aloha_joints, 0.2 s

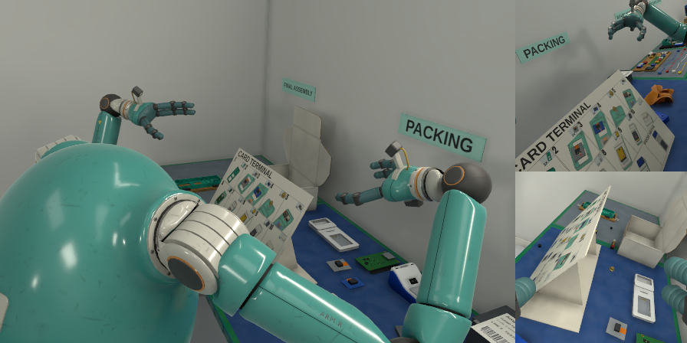R joints 37 61 24 107 120 -84 35, 441 -265 347, 27 90 -34, 93 -15 33, 97, tips 0 -59 145, 12 55 146, -12 55 146. L joints 35 41 47 116 -58 94 -134, 369 290 382, 29 -95 -7, -91 -25 -34, 126, tips 0 75 145, 12 -74 147, -12 -74 147. Torso joints 450. Base. Camera -283 -637 659, 69 63 -35, 69 -72 4
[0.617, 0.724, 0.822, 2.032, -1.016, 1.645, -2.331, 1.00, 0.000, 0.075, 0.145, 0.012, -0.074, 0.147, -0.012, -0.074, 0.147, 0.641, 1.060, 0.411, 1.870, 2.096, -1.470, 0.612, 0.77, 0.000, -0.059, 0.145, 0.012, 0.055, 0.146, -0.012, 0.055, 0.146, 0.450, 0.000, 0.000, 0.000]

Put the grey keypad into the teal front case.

[0.617, 0.724, 0.822, 2.031, -1.016, 1.645, -2.331, 1.00, 0.000, 0.075, 0.145, 0.012, -0.074, 0.147, -0.012, -0.074, 0.147, 0.742, 1.118, 0.227, 1.870, 1.956, -1.419, 0.687, 0.64, 0.000, -0.053, 0.145, 0.012, 0.043, 0.146, -0.012, 0.043, 0.146, 0.450, 0.000, 0.000, 0.000]
